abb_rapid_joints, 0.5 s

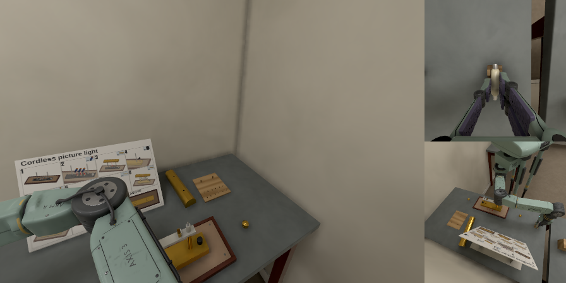R joints -43 103 -89 84 -77 92 -76, 269 571 36, 0 0 -100, -39 92 0, 15. Torso joints 614. Base. Camera 248 7 518, 91 7 -41, 8 -100 0
MoveAbsJ [-42.7,103.4,-88.7,84.1,-76.9,92.5,-75.6], vmax, fine, tool0;
g_MoveTo 15.0;
Set_torso [614.5];
Set_base [0.0,0.0,0.0];

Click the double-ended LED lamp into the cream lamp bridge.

MoveAbsJ [-37.8,106.5,-85.8,88.7,-73.4,94.7,-69.3], vmax, fine, tool0;
g_MoveTo 9.2;
